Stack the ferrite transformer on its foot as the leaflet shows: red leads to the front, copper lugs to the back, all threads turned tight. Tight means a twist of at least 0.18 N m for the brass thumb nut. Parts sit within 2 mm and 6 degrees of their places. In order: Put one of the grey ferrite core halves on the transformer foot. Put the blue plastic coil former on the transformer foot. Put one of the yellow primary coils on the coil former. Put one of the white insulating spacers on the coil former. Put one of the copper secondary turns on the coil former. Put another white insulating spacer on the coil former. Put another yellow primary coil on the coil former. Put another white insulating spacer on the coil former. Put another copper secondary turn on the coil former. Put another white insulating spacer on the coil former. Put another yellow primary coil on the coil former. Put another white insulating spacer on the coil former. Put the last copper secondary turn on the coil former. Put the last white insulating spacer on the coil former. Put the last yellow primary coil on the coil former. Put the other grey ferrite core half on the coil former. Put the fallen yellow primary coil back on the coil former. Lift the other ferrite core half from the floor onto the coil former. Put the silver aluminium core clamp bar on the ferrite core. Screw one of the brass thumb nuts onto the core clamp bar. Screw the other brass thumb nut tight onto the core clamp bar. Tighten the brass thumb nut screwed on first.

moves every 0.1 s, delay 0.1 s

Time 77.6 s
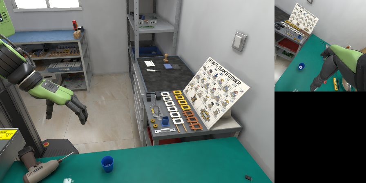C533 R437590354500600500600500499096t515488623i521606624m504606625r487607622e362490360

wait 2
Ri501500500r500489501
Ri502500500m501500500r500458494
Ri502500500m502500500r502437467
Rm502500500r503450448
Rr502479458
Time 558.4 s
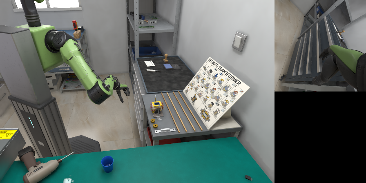C533 R470684512532594489537498593076t515501624i524592626m506592625r490540566e447616424

R500521500e500521500
R500521500e500521500
R500520500e501520500
R500521500e500521500
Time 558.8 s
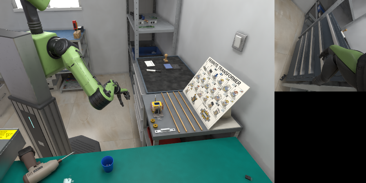C533 R470693512532594489537498593076t515501624i524592626m506592625r490540566e447626424

R500521500e500521500
R500521500e500521500
R499520500e500520500
R499519500e501520500
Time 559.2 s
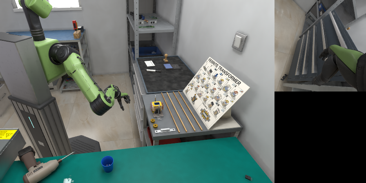C533 R471702512532594489537498593076t515501624i524592626m506592625r490540566e447635424

R500520500e500520500
R500521500e499521500
R500521500e500521500
R500520500e501520500
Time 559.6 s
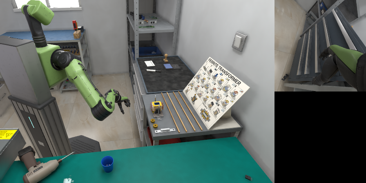C533 R470711512532594489537498593076t515501624i524592626m506592625r490540566e447644424

R500520500e500521500
R500520500e500520500
R500519500e501519500
R500517500e503517500
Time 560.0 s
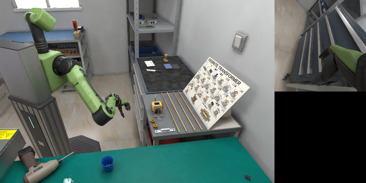C533 R470719512532594489537498593076t515501624i524592626m506592625r490540566e447650424

R499514500e506514500
R499511500e505510500
R500508500e502507500
R500504500e500504500
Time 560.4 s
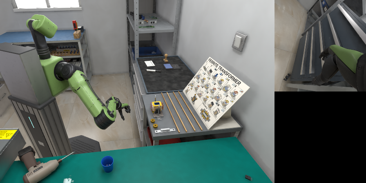C533 R470725512532594489537498593076t515501624i524592626m506592625r490540566e449657424

hold
hold
R500501500
R500502500
R500505500e499505500
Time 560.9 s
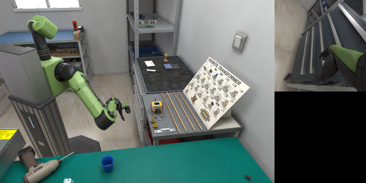C533 R470726512532594489537498593076t515501624i524592626m506592625r490540566e449658424

R500508500e500508500
R500511500e501511500
R500514500e501514500
R500517500e501517500
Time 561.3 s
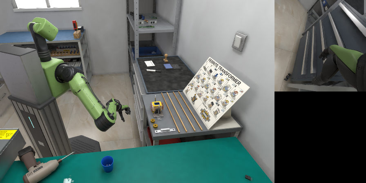C533 R470730512532594489537498593076t515501624i524592626m506592625r490540566e449662424

R500520500e500520500
R500523500e497524500
R500525500e494527500
R500524500e495525500
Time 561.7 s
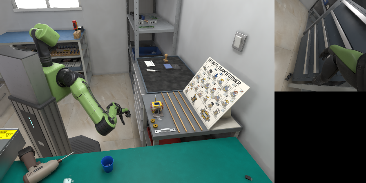C533 R470738512532594489537498593076t515501624i524592626m506592625r490540566e448669424

R500521500e499521500
R500520500e500521500
R499519500e501519500
R499520500e500521500
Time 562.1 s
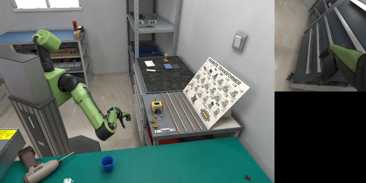C533 R471749512532594489537498593076t515501624i524592626m506592625r490540566e447682424

R500520500e501520500
R500521500e500521500
R500521500e500521500
R500520500e500521500
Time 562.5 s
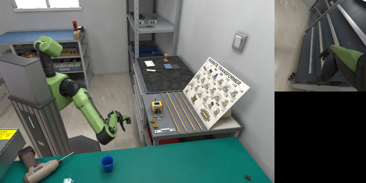C533 R470757512532594489537498593076t515501624i524592626m506592625r490540566e447688424

R500519500e501519500
R500521500e499521500
R500521500e499521500
R500520500e500520500
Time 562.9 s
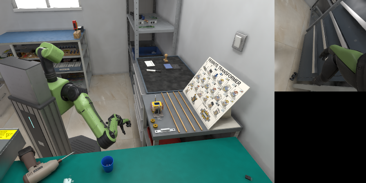C533 R470767512532594489537498593076t515501624i524592626m506592625r490540566e447700424

R500519500e501520500
R500519500e501520500
R500519500e500520500
R499520500e499520500
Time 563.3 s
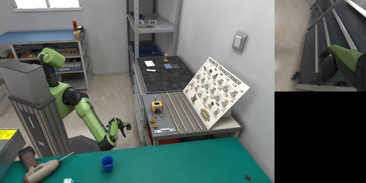C533 R471776512532594489537498593076t515501624i524592626m506592625r490540566e447708424

R499520500e500520500
R500520500e501520500
R500521500e500521500
R500521500e500521500
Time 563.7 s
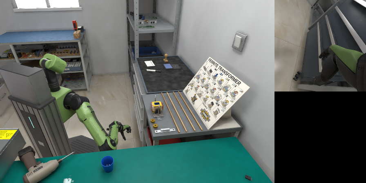C533 R470784512532594489537498593076t515501624i524592626m506592625r490540566e447717424

R500521500e500521500
R500520500e501520500
R500521500e500521500
R500521500e499522500
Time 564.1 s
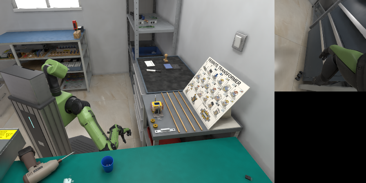C533 R470794512532594489537498593076t515501624i524592626m506592625r490540566e447726424

R500520500e500520500
R500519500e501519500
R500520500e500520500
R500520500e500520500
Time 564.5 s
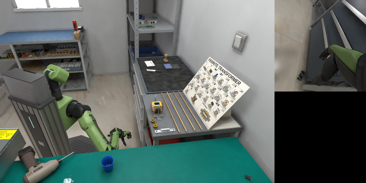C533 R470802512532594489537498593076t515501624i524592626m506592625r490540566e447735424

R500520500e500521500
R500520500e500521500
R500520500e500520500
R500519500e501519500
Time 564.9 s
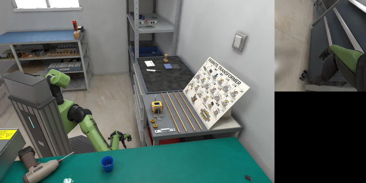C533 R470810512532594489537498593076t515501624i524592626m506592625r490540566e447742424

R500520500e500520500
R499520500e500520500
R500519500e501519500
R500517500e503516500
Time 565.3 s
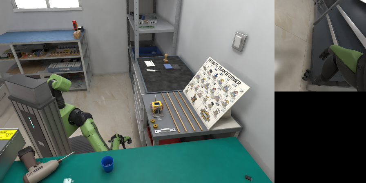C533 R470820512532594489537498593076t515501624i524592626m506592625r490540566e447752424

R500514500e506513500
R500511500e505510500
R500508499e502507500
Re501504500
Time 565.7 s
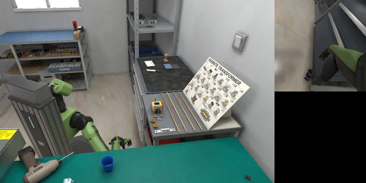C533 R471825512532594489537498593076t515501624i524592626m506592625r490540566e449756424

hold
R500501500
hold
hold
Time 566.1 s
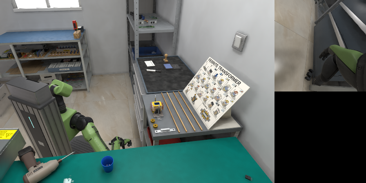C533 R470826512532594489537498593076t515501624i524592626m506592625r490540566e449757424

hold
R500502500
R500507500e499509500
R500515500e499517500
R500523500e496524500
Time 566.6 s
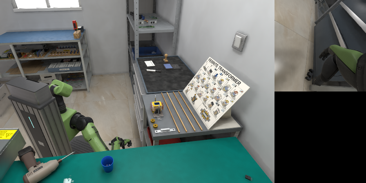C533 R470829512532594489537498593076t515501624i524592626m506592625r490540566e448761424

R500524500e495526500
R500522500e497523500
R500520500e499521500
R500519500e501519500
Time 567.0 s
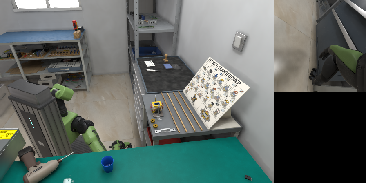C533 R470839512532594489537498593076t515501624i524592626m506592625r490540566e447771424

R500519500e501519500
R500516500e504516500
R500508500e507508500
Re506501500
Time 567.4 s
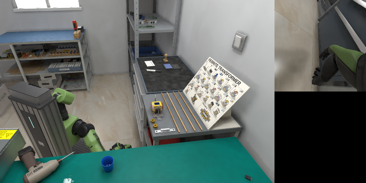C533 R471846512532594489537498593076t515501624i524592626m506592625r490540566e449777424

R500500500
hold
hold
R508506501499500498500
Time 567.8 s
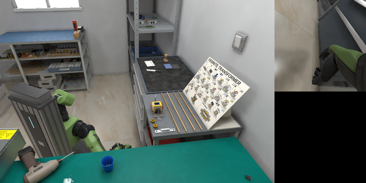C533 R470846512532594489537498593076t515501624i524592626m506592625r490540566e449777424

R517512502499500497500
R524516502499500496500
R527518502499500496500
R528520503499500496500
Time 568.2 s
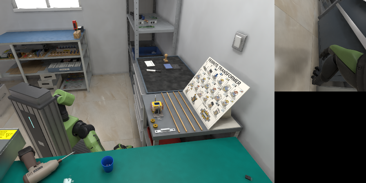C533 R477850512536593488537498593076t515501624i524592626m506592625r490540566e447781426

R527521502499500496500
R526522502498499496500
R524521502498499496500
R518516502
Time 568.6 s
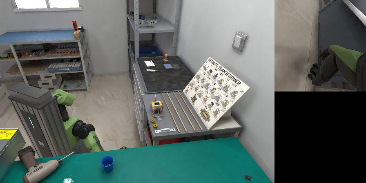C533 R490861513542590485537498593076t515501624i524592626m506592625r490540566e443790432

R512510501499500498500
R507506501
R503503501
R501501500
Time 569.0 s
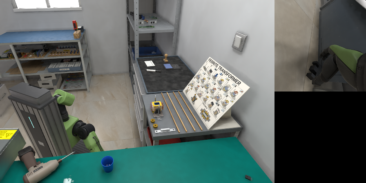C533 R494865513544589484537498593076t515501624i524592626m506592625r490540566e442793434

hold
hold
R504505499
R507511498
R507514498
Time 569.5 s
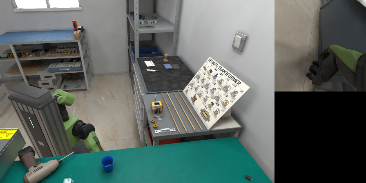C533 R495866513544589484537498593076t515501624i524592626m506592625r490540566e441794435

R507514498
R507513498
R506510498
R503505499
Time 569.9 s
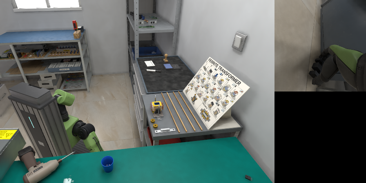C533 R498872512544588484537498593076t515501624i524592626m506592625r490540566e440797438

R501502500500500500500
R500500500
hold
Rt500505500i500497500m500496500
Rt500506500m500495500
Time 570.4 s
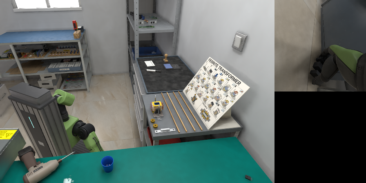C533 R499873512544588484537498593076t515501624i524592626m506592625r490540566e439797438

Rt500506500i500497500m500495500
Rt500505500i500497500m500495500
Rt500505500i500497500m500495500
Rt500500501i500496500m500495500
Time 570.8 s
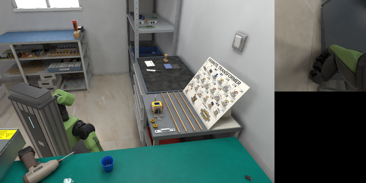C533 R499873512544588484537498593065t515507624i524588626m506586625r490540566e439797438

Rt500499500m501500500
Ri500496500
Rt500499500i500496500m500501500
Rt500503500i500499500m500498500
Rt501513500i499496500m500493499r500501498
Rt501522498i499491499m500490498r500500497
Rt501524498i499489499m499489498r500500497
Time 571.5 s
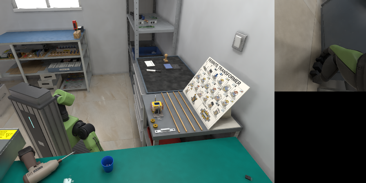C533 R499873512544588484537498593062t515507624i524584626m507584625r490540566e439797438

Rt501524497i499487499m499487498r500500497
Rt501524497r500500497
Rr500500497
Rr500500497
Rr500498501
hold
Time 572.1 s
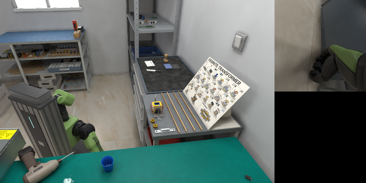C533 R499873512544588484537498593060t515508624i523583626m506583625r490539561e439797438

Rr500498502
Rr500498502
hold
Rr500498502
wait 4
R495497500500498500500
R489494499500495500500
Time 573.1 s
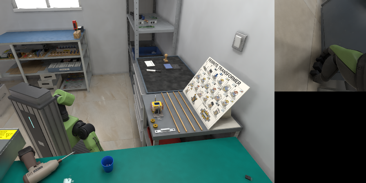C533 R499873512544588485536498593060t515508624i523583626m506583625r490536564e439797438

R483495498500493500500
R479497498500492500500
R478499498500492500500
R478499497500492500500
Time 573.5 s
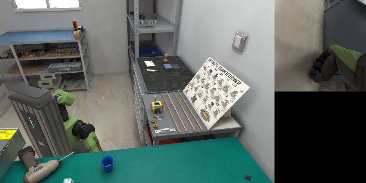C533 R491872511546588489526498596060t515508624i523583626m506583625r490536564e438795433

R477500497500492500500
R477499498500492500500
R478500498500493500500
R480500497500494500500
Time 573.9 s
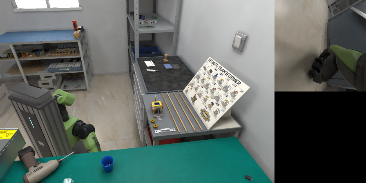C533 R482872510547588494515498599060t515508624i523583626m506583625r490536564e434794428

R485503497500496500500
R491505498500498500500
hold
R497504498
